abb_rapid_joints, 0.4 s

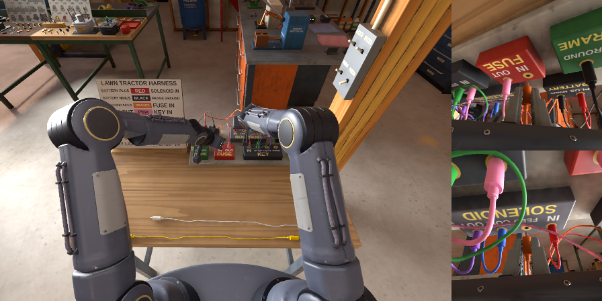R joints -20 62 -14 66 -39 22 43, 737 -86 78, 64 -1 -77, 1 100 0, 11. L joints -7 49 9 90 -54 12 24, 635 30 81, 55 -33 -77, 51 86 0, 11. Torso joints 541. Base. Head 0 49. Camera 53 0 692, 66 0 -75, 0 -100 0
T_ROB_R: MoveAbsJ [-19.8,61.5,-14.4,66.2,-39.2,22.2,42.8], vmax, fine, tool0;
T_ROB_R: g_MoveTo 11.3;
T_ROB_L: MoveAbsJ [-6.6,49.3,8.6,90.0,-53.6,11.9,23.6], vmax, fine, tool0;
T_ROB_L: g_MoveTo 11.3;
Set_torso [541.4];
Set_base [0.0,0.0,0.0];
Set_head [0.0,48.7];

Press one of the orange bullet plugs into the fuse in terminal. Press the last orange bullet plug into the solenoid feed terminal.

T_ROB_R: MoveAbsJ [-19.8,61.4,-14.3,66.2,-39.2,22.2,42.7], vmax, fine, tool0;
T_ROB_R: g_MoveTo 0.3;
T_ROB_L: MoveAbsJ [-6.6,49.3,8.7,89.9,-53.6,12.0,23.5], vmax, fine, tool0;
T_ROB_L: g_MoveTo 0.3;
Set_base [-0.1,0.0,0.0];
Set_head [-0.1,48.8];
